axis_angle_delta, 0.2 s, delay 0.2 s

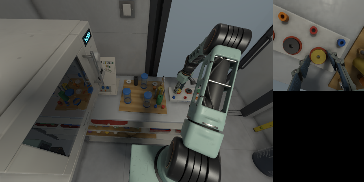R 569 -170 51, 0 0 -100, -63 78 0, 57. Base. Camera -6 139 760, 61 3 -79, 5 -100 0

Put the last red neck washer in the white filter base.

position: 0.0 0.0 -0.1; gripper: 6.8
base: 0.0 0.0 0.0
